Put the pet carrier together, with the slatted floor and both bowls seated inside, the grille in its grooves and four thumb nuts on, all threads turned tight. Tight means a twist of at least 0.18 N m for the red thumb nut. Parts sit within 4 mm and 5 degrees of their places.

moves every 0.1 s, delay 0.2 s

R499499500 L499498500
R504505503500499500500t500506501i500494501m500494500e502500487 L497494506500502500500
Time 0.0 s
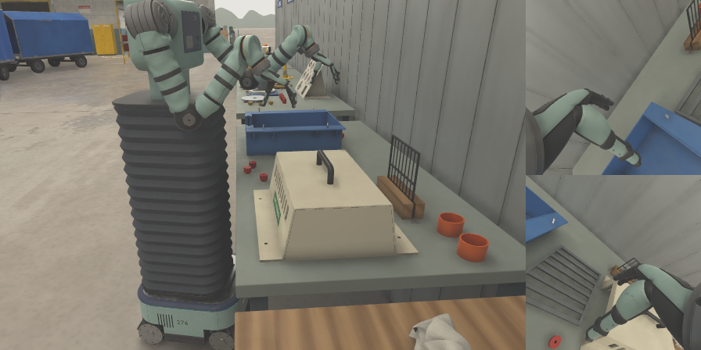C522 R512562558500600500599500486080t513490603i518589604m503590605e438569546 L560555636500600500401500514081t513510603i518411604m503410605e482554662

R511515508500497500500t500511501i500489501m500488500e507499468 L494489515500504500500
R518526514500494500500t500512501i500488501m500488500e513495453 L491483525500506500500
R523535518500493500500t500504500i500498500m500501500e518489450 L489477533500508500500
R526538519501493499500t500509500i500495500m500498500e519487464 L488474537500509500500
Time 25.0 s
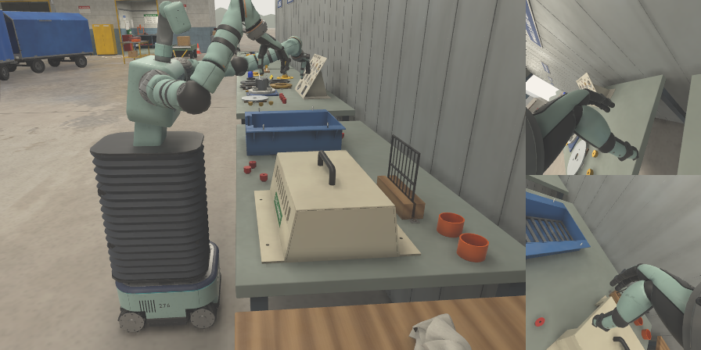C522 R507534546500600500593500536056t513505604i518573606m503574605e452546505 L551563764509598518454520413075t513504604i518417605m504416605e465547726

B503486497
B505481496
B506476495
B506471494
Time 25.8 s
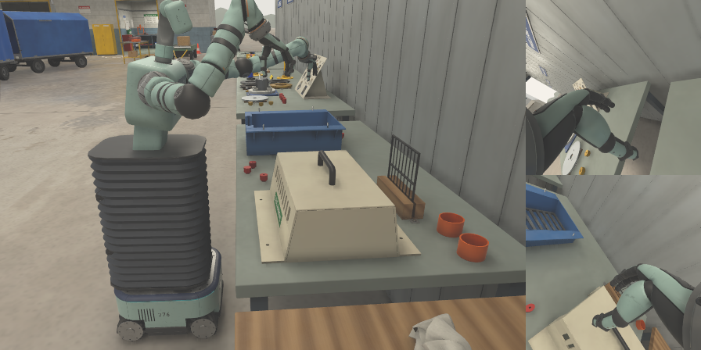C522 R510534528500600500594500534056t513505604i518573606m503574605e454546487 L559563745509598517452520414075t513504604i518417605m504416605e472547709

B511451489
B511448488
B512445488
B513442487
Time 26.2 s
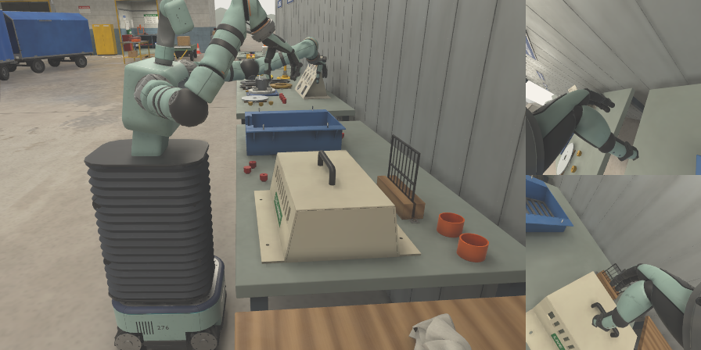C522 R513534509500600500595500532056t513505604i518573606m503574605e456546466 L568563724510598517450520416075t513504604i518417605m504416605e481547686

B514439486
B514437486
B514435486
B515433485
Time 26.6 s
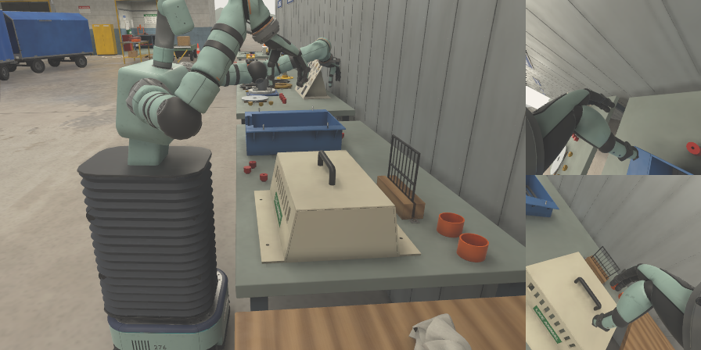C522 R515534475500600500596500527056t513505604i518573606m503574605e457546438 L580563687511598517446520418075t513504604i518417605m504416605e491547657

B515432484
B515430484
B515429485
B516429485
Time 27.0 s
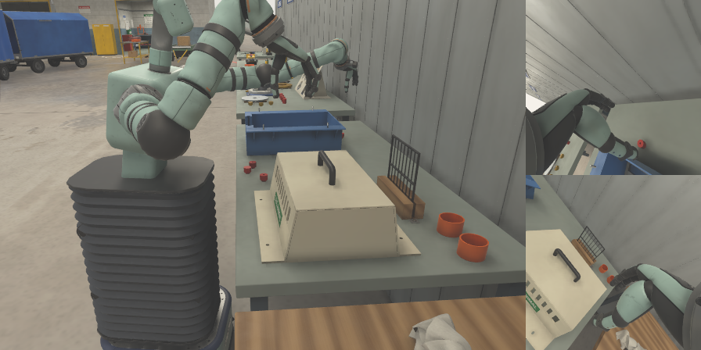C522 R517534439500600500597500523056t513505604i518573606m503574605e456546405 L592563648511598516442520421075t513504604i518417605m504416605e501547623

B516429484
B516428484
B516429484
B515430484
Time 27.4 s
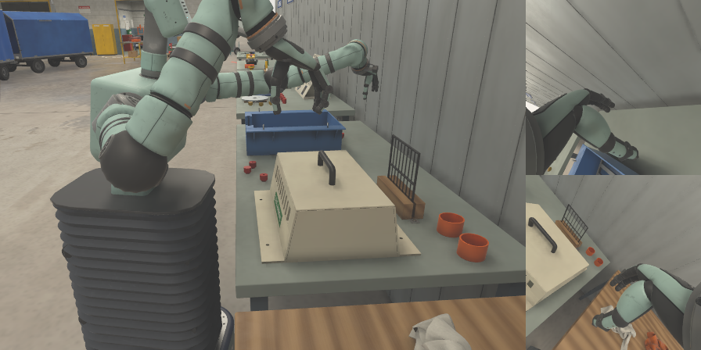C522 R517534401500600500598500518056t513505604i518573606m503574605e455546371 L601563607512598516439520424075t513504604i518417605m504416605e510547586

B515431484
B515432485
B514434486
B514437486
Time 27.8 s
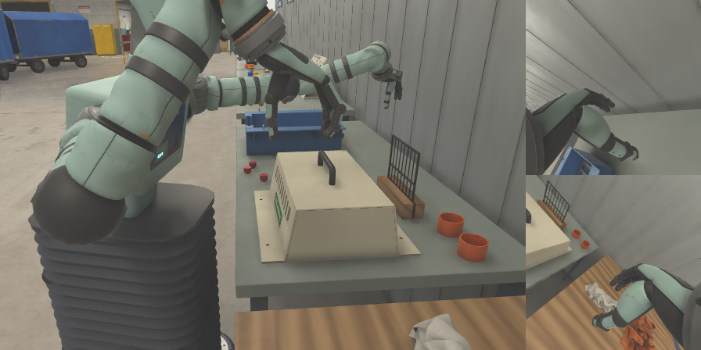C522 R515534364500600500599500513056t513505604i518573606m503574605e451546337 L609563565513598515435520427075t513504604i518417605m504416605e517547549

B514439486
B513441487
B512444488
B512447488
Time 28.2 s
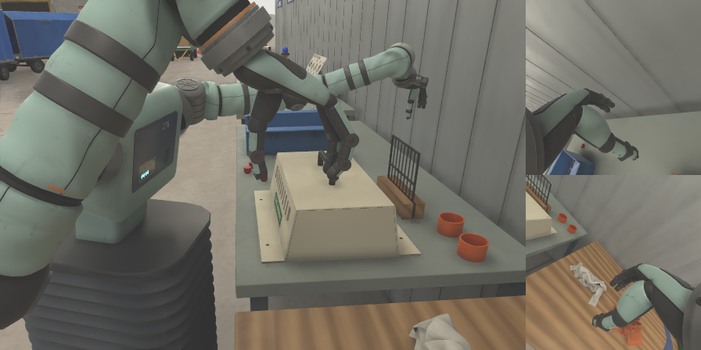C522 R511534330500600500600500509056t513505604i518573606m503574605e447546306 L615563527513598515432520430075t513504604i518417605m504416605e522547515

B511451489
B510455490
B510458490
B509462491
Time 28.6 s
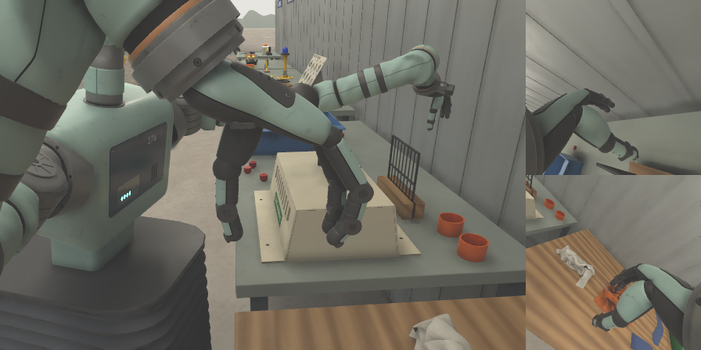C522 R507534302500600500600500505056t513505604i518573606m503574605e442546280 L618563495514598514429520432075t513504604i518417605m504416605e524547487

B507467493
B506471494
B506475494
B505480495
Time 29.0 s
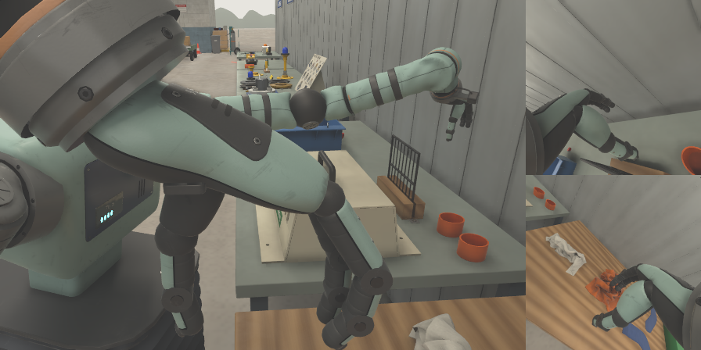C522 R504534284500600500600500503056t513505604i518573606m503574605e438546262 L620563474514598514428520434075t513504604i518417605m504416605e526547466

B504485497
R500498503 B502490498
B501495499
hold
